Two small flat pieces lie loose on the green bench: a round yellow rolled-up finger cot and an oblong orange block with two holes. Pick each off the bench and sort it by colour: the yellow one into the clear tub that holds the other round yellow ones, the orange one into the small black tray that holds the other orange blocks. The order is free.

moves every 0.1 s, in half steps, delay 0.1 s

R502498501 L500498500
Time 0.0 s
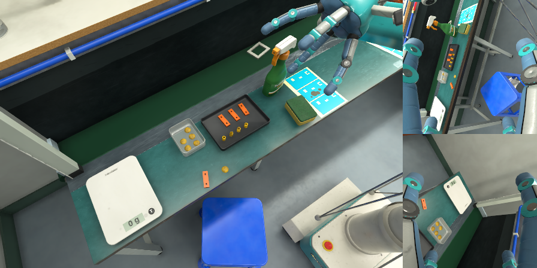C561 R534569320426547451436474572126t500427623i572500623m500572623r428500623e586601389 L592597204490547588597523499126t500573623i573500623m500427623r427500623e660607146

R499498502498502501500
R486502508493506498500
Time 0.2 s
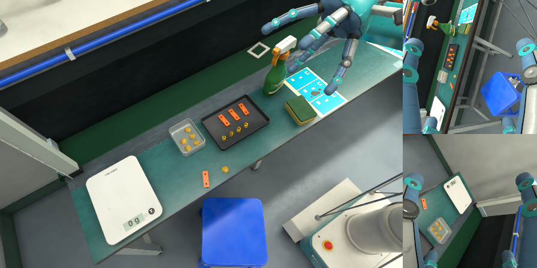C561 R534569320426547451436474572126t500427623i572500623m500572623r428500623e586601389 L592597204490547588597523499126t500573623i573500623m500427623r427500623e660607146

R467510517485516492500e496528486 L502496501
R450524528475526486500e495548472
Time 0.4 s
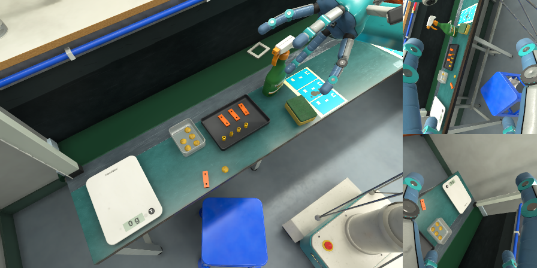C561 R531570322425546452438478575126t500427623i572500623m500572623r428500623e587602389 L592597204490547588597523499126t500573623i573500623m500427623r427500623e660607146

R433540535466534480500e496564462
R421560536460542476500e494574448
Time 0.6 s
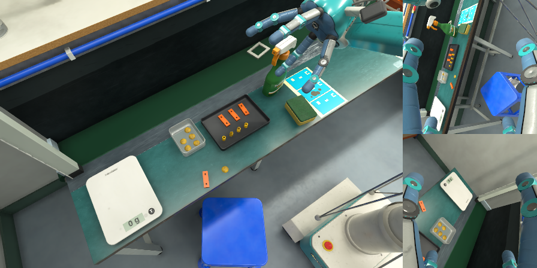C561 R525574325423546456446490583126t500427623i572500623m500572623r428500623e586606386 L592597204490547588597523499126t500573623i573500623m500427623r427500623e660607146

R415584529459546470500e492580432
R417606516459548464500e491580420
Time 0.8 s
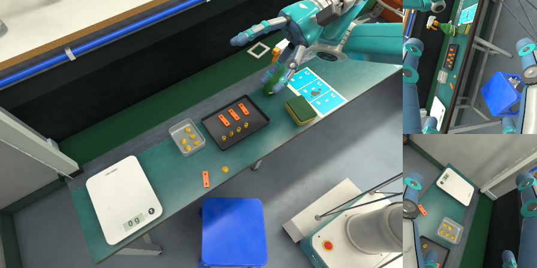C561 R516581329421547461460509591126t500427623i572500623m500572623r428500623e585614381 L592597204490547588597523499126t500573623i573500623m500427623r427500623e660607146

R426622495462548461500e491578407
R439632473468546459500e493570398
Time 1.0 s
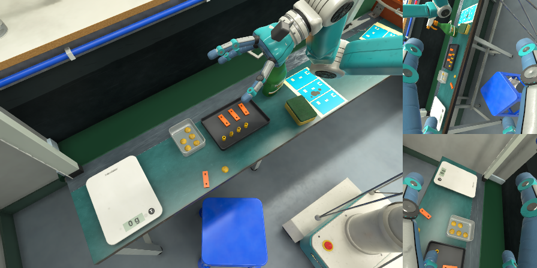C561 R507594330422553467479528594126t500427623i572500623m500572623r428500623e584623372 L592597204490547588597523499126t500573623i573500623m500427623r427500623e660607146

R454630452473540462500e497560397
R471618438480534464500e500548401
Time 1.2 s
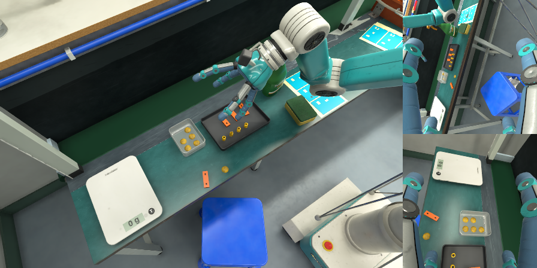C561 R501610327426562473500540592126t500427623i572500623m500572623r428500623e583631361 L592597204490547588597523499126t500573623i573500623m500427623r427500623e660607146

R485600431485528469500e502536408
R494578433491522475500e504526422
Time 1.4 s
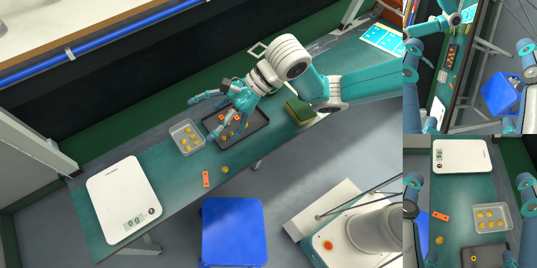C561 R498622319432569476516546588126t500427623i572500623m500572623r428500623e583636351 L592597204490547588597523499126t500573623i573500623m500427623r427500623e660607146

R500556446495514483500e503518443
R503532466497508490500e503510464
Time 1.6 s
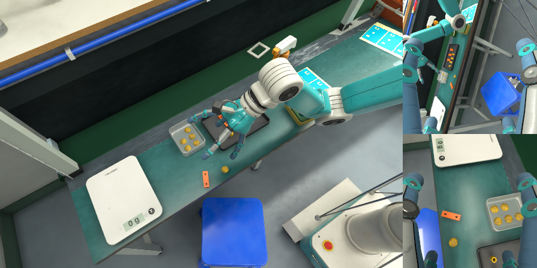C561 R497631312436574479526546585126t500427623i572500623m500572623r428500623e583639342 L592597204490547588597523499126t500573623i573500623m500427623r427500623e660607146

R502512485499504496500
hold
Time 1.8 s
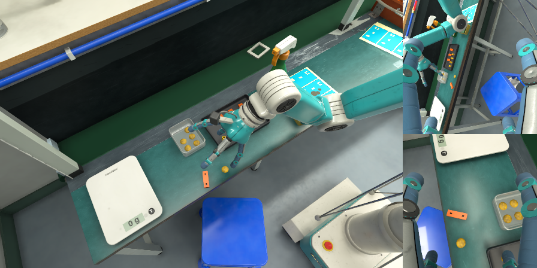C561 R498634309438576480529546584126t500427623i572500623m500572623r428500623e583640338 L592597204490547588597523499126t500573623i573500623m500427623r427500623e660607146

hold
hold
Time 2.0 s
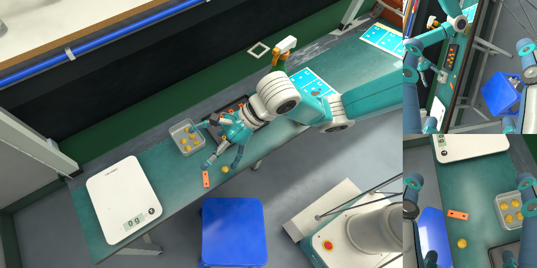C561 R498634309438576480530546584126t500427623i572500623m500572623r428500623e583640337 L592597204490547588597523499126t500573623i573500623m500427623r427500623e660607146

hold
R502496501
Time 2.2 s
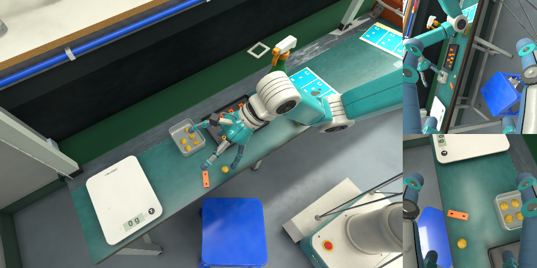C561 R498634309438576480530546584126t500427623i572500623m500572623r428500623e583640337 L592597204490547588597523499126t500573623i573500623m500427623r427500623e660607146

R502494501
R502494501
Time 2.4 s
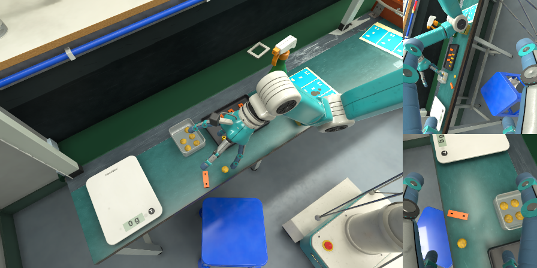C561 R498634309438576480530546584126t500427623i572500623m500572623r428500623e583640337 L592597204490547588597523499126t500573623i573500623m500427623r427500623e660607146

hold
hold
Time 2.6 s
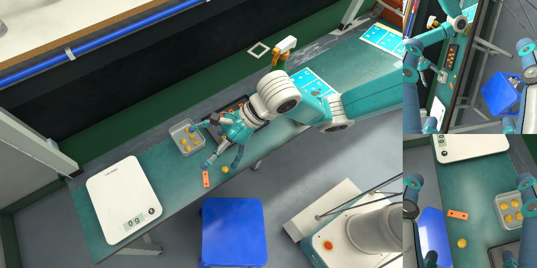C561 R498633309438576480530546584126t500427623i572500623m500572623r428500623e583640337 L592597204490547588597523499126t500573623i573500623m500427623r427500623e660607146

R506504500t500502500i499500500m500499500r501500500
R510514497t500509500i491500500m500491500r509500500
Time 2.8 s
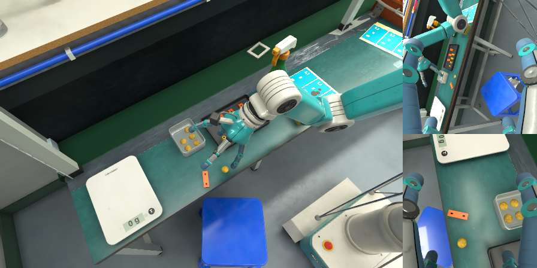C561 R498633309438576480530546584126t500427623i572500623m500572623r428500623e583640337 L592597204490547588597523499126t500573623i573500623m500427623r427500623e660607146

R512522497t500508501i493500502m500493502r507500502
R514528496500498500500t500515503i477500504m500477504r523500504
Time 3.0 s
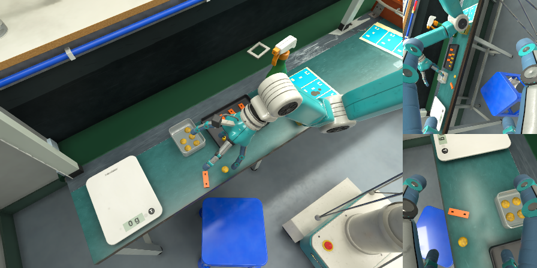C561 R499636309438576480529546584121t500433624i567500624m500567624r433500624e584641337 L592597204490547588597523499126t500573623i573500623m500427623r427500623e660607146

R515536496t500503499i497500499m500497499r503500499
R515540494t500506499i494500498m500494498r506500498
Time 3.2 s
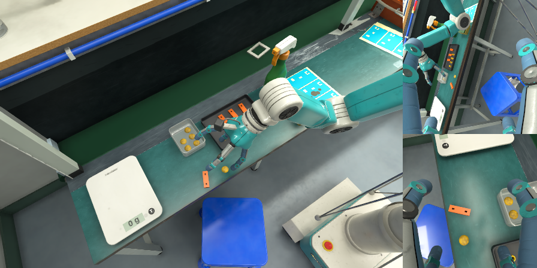C561 R500639308438576480529546584105t500440625i559500626m500559626r441500626e587642337 L592597204490547588597523499126t500573623i573500623m500427623r427500623e660607146

R515542494499498498500t500503498i498500497m500498497r502500497
R514542496t500507499i493500498m500493498r507500498
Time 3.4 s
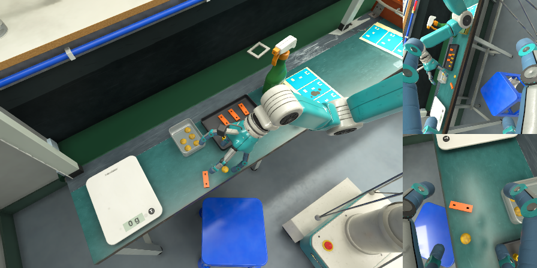C561 R502644307438576480529546584103t500441624i557500624m500557624r443500624e591644337 L592597204490547588597523499126t500573623i573500623m500427623r427500623e660607146

R512540497t500508499i490500499m500490499r510500499
R510540497500498500500t500509500i489500500m500489500r511500500e527508507
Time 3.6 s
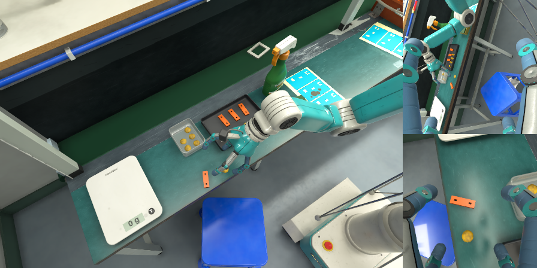C561 R503649307439576479528546584094t500446623i553500623m500553623r447500623e594646337 L592597204490547588597523499126t500573623i573500623m500427623r427500623e660607146

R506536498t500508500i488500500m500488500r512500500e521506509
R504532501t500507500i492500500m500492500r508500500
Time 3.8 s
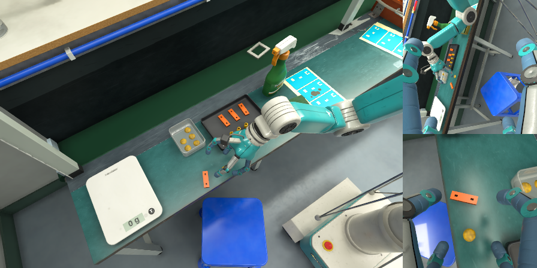C561 R504654307439577479528546585082t500451623i547500623m500547623r453500623e597647337 L592597204490547588597523499126t500573623i573500623m500427623r427500623e660607146

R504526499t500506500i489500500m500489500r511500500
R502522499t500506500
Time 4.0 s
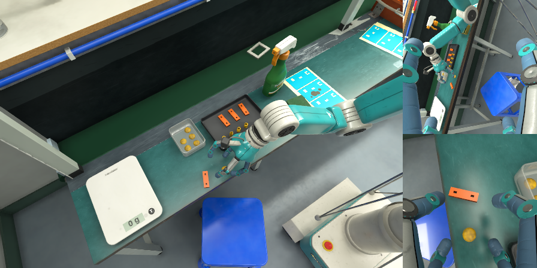C561 R504657307439576479528546585073t500455623i541500623m500541623r459500623e599647337 L592597204490547588597523499126t500573623i573500623m500427623r427500623e660607146

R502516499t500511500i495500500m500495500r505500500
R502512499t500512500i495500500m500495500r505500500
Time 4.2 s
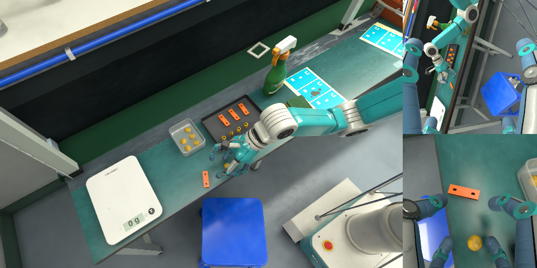C561 R504660306439577479528546585064t500459623i536500623m500536623r464500623e600648337 L592597204490547588597523499126t500573623i573500623m500427623r427500623e660607146

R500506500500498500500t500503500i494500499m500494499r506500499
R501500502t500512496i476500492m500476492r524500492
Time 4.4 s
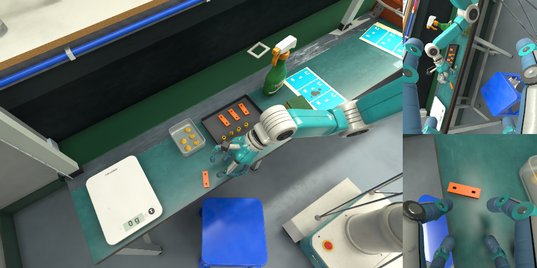C561 R504661306439577479528546585054t500467623i534500623m500534623r466500623e601648337 L592597204490547588597523499126t500573623i573500623m500427623r427500623e660607146

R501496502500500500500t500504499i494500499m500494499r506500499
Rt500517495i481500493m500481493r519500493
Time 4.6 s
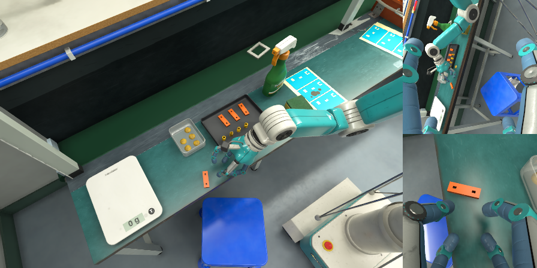C561 R504661307440577478527546585035t500472621i521500620m500521620r479500620e601648337 L592597204490547588597523499126t500573623i573500623m500427623r427500623e660607146

R502496501500502500500t500497502i510500504m500510504r490500504
R512492513500514500500i510500503m500510503r490500503
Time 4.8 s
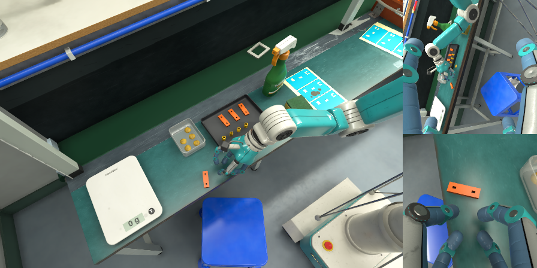C561 R504661306439577478527546585027t500477620i518500619m500518619r482500619e601648337 L592597204490547588597523499126t500573623i573500623m500427623r427500623e660607146

R521488525499528498500
R526488528499536498500
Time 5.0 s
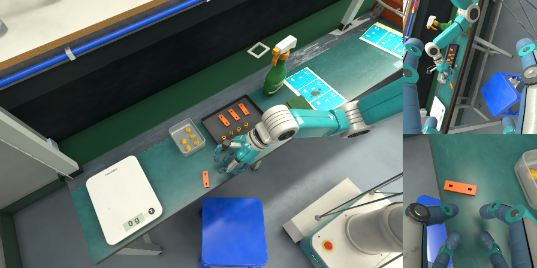C561 R506660308438577483533545583042t500471623i527500622m500527622r473500622e602649337 L592597204490547588597523499126t500573623i573500623m500427623r427500623e660607146

R526494528501538498500
R524498529501538498500e523508479
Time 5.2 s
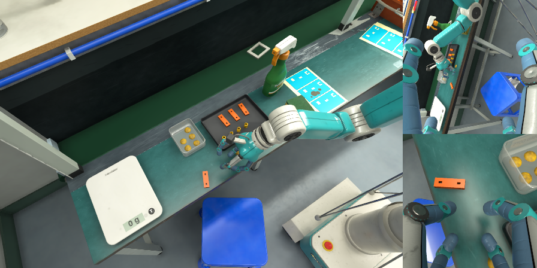C561 R509660312437577491545545577047t500470623i530500623m500530623r470500623e604650334 L592597204490547588597523499126t500573623i573500623m500427623r427500623e660607146

R524500527500538500500
R524502527500534500500e525506464
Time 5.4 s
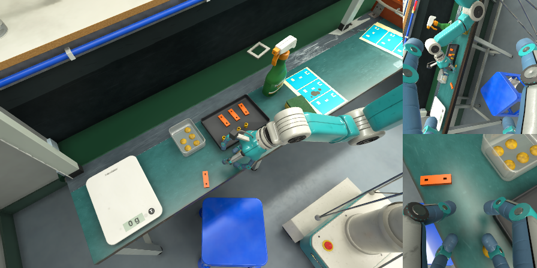C561 R511660315437578501556545570047t500470623i530500623m500530623r470500623e607651332 L592597204490547588597523499126t500573623i573500623m500427623r427500623e660607146

R521506523501530498500e525506454
R512504515502518499500e514502467
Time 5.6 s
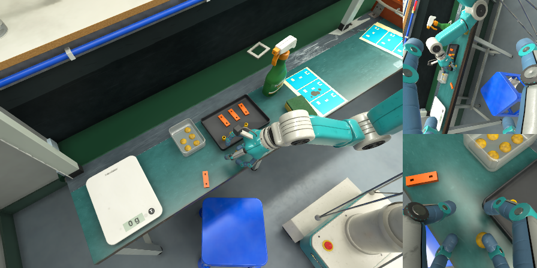C561 R514660318438578508564544563048t500469623i530500623m500530623r470500623e610651328 L592597204490547588597523499126t500573623i573500623m500427623r427500623e660607146

R505500505500506500500
hold
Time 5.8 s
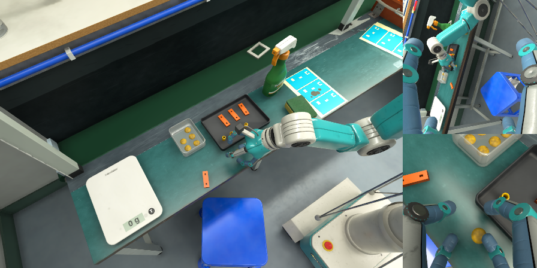C561 R515661319439578512567544559048t500469623i530500623m500530623r470500623e611652324 L592597204490547588597523499126t500573623i573500623m500427623r427500623e660607146

hold
R500498500
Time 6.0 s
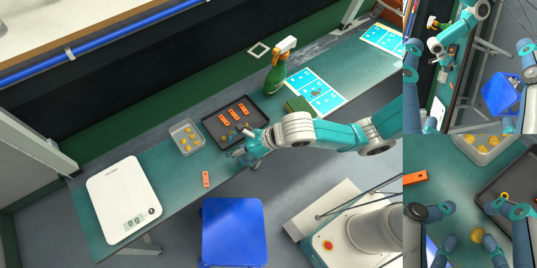C561 R515661319439578512568544559048t500469623i530500623m500530623r470500623e611652324 L592597204490547588597523499126t500573623i573500623m500427623r427500623e660607146

hold
hold
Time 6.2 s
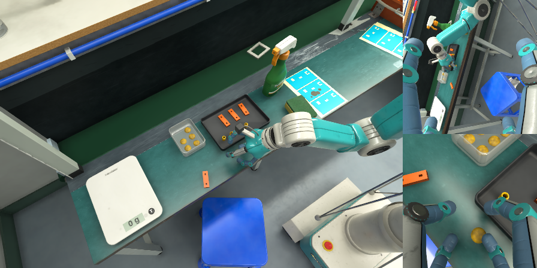C561 R515661319439578512568544559048t500469623i530500623m500530623r470500623e611652324 L592597204490547588597523499126t500573623i573500623m500427623r427500623e660607146

R500498500
hold
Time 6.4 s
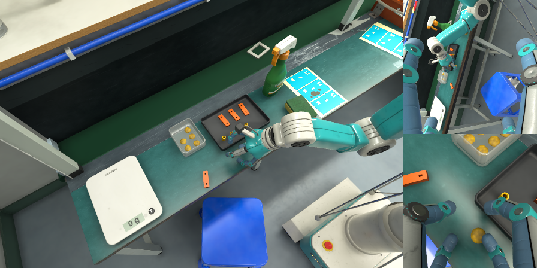C561 R515661319439578512567544559048t500469623i530500623m500530623r470500623e611652324 L592597204490547588597523499126t500573623i573500623m500427623r427500623e660607146

hold
hold
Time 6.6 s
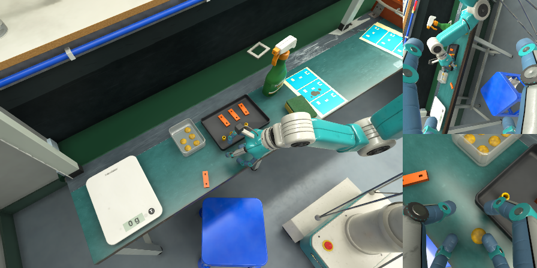C561 R515661319439578512567544559048t500469623i530500623m500530623r470500623e611652324 L592597204490547588597523499126t500573623i573500623m500427623r427500623e660607146

R502496506500512500500e501498473
R503494510500526500500e501496444
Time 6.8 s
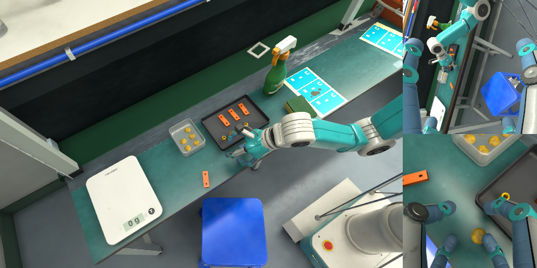C561 R515661319439578512568544559048t500469623i530500623m500530623r470500623e611652324 L592597204490547588597523499126t500573623i573500623m500427623r427500623e660607146

R502494508500530500500e501492434
R502496508500530500500e500490438
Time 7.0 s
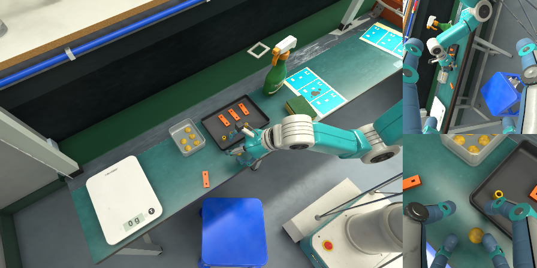C561 R515661320441578520575544549048t500469623i530500623m500530623r470500623e611651314 L592597204490547588597523499126t500573623i573500623m500427623r427500623e660607146

R505500509500532500500e497490451
R505500509500530500500
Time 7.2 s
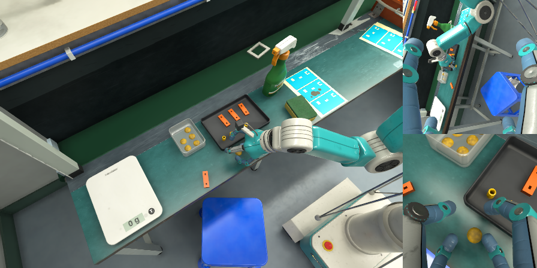C561 R515661321443578525579544542048t500469623i530500623m500530623r470500623e611650311 L592597204490547588597523499126t500573623i573500623m500427623r427500623e660607146

R504498505500518500500
hold
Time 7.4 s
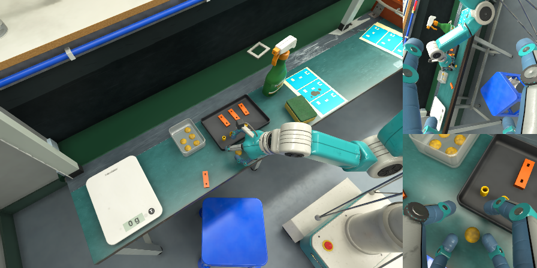C561 R516661322446578531583544534048t500469623i530500623m500530623r470500623e610649307 L592597204490547588597523499126t500573623i573500623m500427623r427500623e660607146

hold
hold
